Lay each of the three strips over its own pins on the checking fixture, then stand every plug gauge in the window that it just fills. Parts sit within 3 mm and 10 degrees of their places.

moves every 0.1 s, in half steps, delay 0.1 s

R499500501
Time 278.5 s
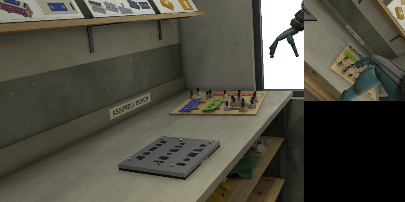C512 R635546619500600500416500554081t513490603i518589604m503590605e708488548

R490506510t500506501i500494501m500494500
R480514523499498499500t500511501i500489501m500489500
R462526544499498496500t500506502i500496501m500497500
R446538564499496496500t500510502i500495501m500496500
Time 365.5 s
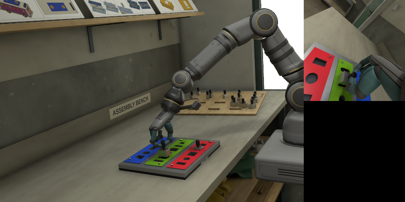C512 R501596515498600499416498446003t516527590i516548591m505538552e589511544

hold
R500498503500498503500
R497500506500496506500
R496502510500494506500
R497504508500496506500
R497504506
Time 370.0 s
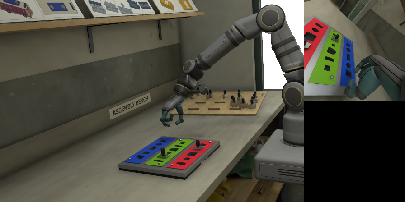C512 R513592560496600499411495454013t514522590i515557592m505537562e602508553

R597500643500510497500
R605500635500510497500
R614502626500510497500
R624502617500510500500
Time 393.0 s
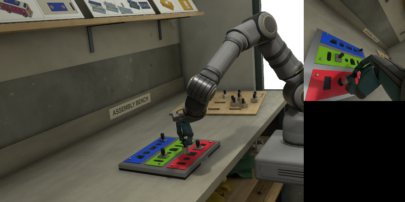C512 R519593508499600503467497594003t516527591i516548592m506537552e583514530

R500506503
hold
R500500503
hold
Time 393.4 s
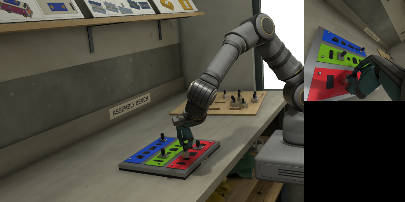C512 R519596508499600503467497594003t516527591i516548592m506537552e582515530

hold
hold
hold
R501498504
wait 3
R501498501
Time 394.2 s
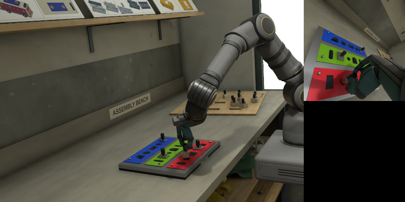C512 R519596508499600503467497594003t516527591i516548592m506537552e582515530

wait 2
R501498501501500499500
R501500504504500499500
R501502504
R501504504
hold
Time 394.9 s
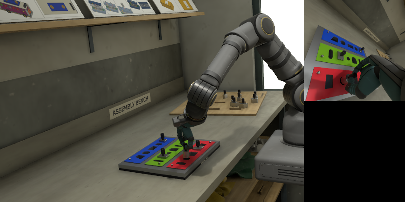C512 R519596508500600504467496594003t516527591i516548592m506537552e582515530

R503504503
R501504501
R501506501
R500506503
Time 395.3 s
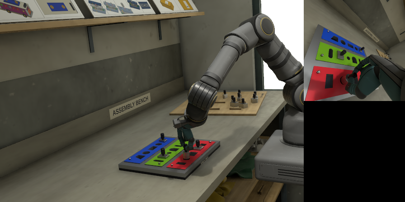C512 R520597508500600505467495594003t516527591i516548592m506537552e582515530

R500508503
R500510503
R501512501
R501512501
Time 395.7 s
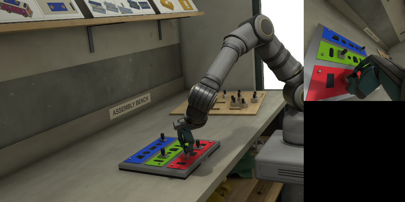C512 R519598508500600505467495594003t516527591i516548592m506537552e581516530

R501512501
R500510503
hold
hold
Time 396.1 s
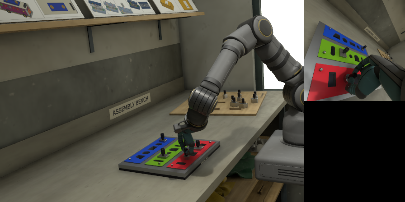C512 R520601508500600505467495594003t516527591i516548592m506537552e580516529

R500500500
hold
hold
Rt500504498i501495497
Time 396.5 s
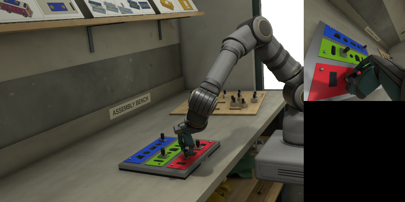C512 R519601508500600505467495594003t516527590i516548592m506537552e580516529

Rt500501499i500498499
Rt500499500i500501500
Rt500499500
Rt500498500i500502500
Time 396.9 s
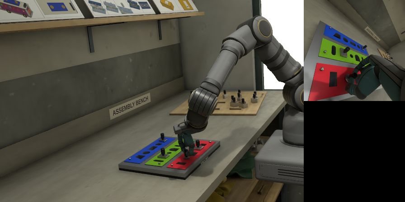C512 R519601508500600505467495594005t516526591i516548592m506537552e580516529

Rt500497500i500503500
Rt500494501i499508500m500500502
Rt499495500m500499505
Rt499499500m500499507
Rm500499506
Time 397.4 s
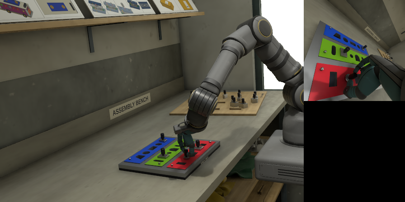C512 R519601508500600505467495594014t515520591i515556592m506537555e580516529

R500496503m500500505
R500476503
R503456509
R516446534
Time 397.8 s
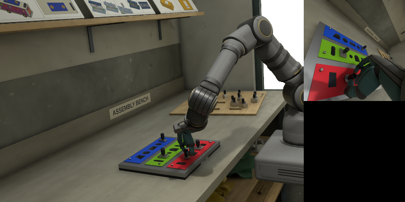C512 R519600508500600505467495594013t515521591i515557592m506536561e580516529

R530450568m500500501
R521466608
R499482634
R473494651
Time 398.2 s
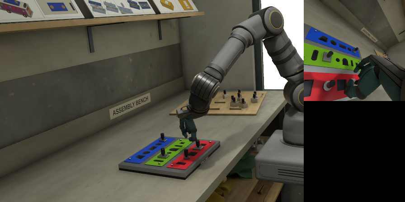C512 R523592516499600505467495594012t515522591i515557592m506536562e590510533

R461500661
R462500665
R472500669
R487500671
